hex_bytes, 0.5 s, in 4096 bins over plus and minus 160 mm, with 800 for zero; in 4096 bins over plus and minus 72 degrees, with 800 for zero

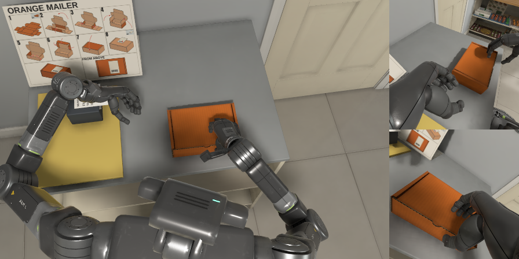R 95 1143 488, -15 98 11, -19 -14 97, 51, tips 15 13 124, 21 80 125, 4 79 125, -12 81 121, -28 83 109. L -170 1074 537, 45 76 -47, -61 -13 -78, 31, tips 15 -23 124, 21 -69 125, 4 -70 125, -13 -70 121, -28 -72 110. Base. Camera 2048, 2 91 42, 100 -2 0

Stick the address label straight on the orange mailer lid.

4ED8F672C8998384967668008008008008008008018157FF8008008008008008004E76ED5BF51F507981AB8800800800800800800800800800800800800800800800800800800
